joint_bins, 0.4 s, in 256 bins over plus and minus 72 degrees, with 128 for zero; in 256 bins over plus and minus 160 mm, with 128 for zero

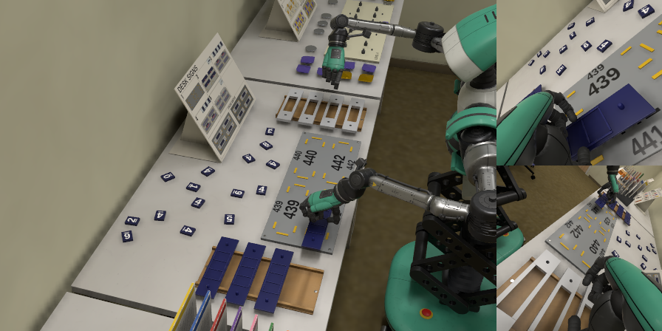R joints 96 56 -73 80 119 -90 -70, 544 -252 908, -2 -1 -100, -11 99 -1, 30, tips 16 16 107, 16 77 107, 6 44 74, -10 40 66, -21 39 60. L joints 85 101 -80 126 67 -49 35, 462 388 833, 0 1 -100, -100 0 0, 25, tips 17 -20 107, 16 -74 108, 6 -45 64, -10 -43 57, -22 -41 51. Torso joints 158. Base. Camera 274 1651 2023, 24 -75 -62, -95 -30 0

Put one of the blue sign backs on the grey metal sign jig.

128 128 128 128 128 128 128 78 128 128 128 128 128 128 128 128 128 128 128 128 128 128 128 124 114 128 137 109 118 154 26 128 128 128 128 128 128 128 128 128 128 128 128 128 128 128 128 128 128 128
